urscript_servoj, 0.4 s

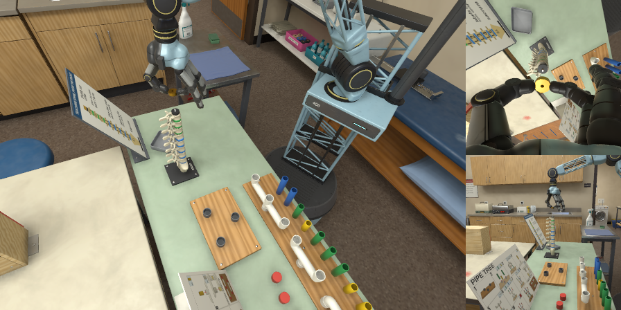R joints 42 32 16 77 -9 72 -146, 702 -389 446, 1 0 -100, -51 86 0, 24, tips 0 -26 158, 30 94 176, 0 21 159, -30 95 176. Torso joints 502. Base. Camera 1106 129 934, -53 -34 -78, -62 78 8
servoj([0.7264, 0.5634, 0.2819, 1.3373, -0.1499, 1.2575, -2.5521])
rq_move(215)
set_thumb([0.000, -0.026, 0.158])
set_index([0.030, 0.094, 0.176])
set_middle([0.000, 0.021, 0.159])
set_ring([-0.030, 0.095, 0.176])
set_torso([0.502])
set_base([0.000, 0.000, 0.0000])

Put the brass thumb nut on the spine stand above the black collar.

servoj([0.7272, 0.5636, 0.2816, 1.3442, -0.1500, 1.2493, -2.5516])
rq_move(240)
set_thumb([0.000, -0.022, 0.156])
set_middle([0.000, 0.014, 0.157])
set_ring([-0.030, 0.094, 0.176])
set_base([0.000, 0.000, -0.0001])
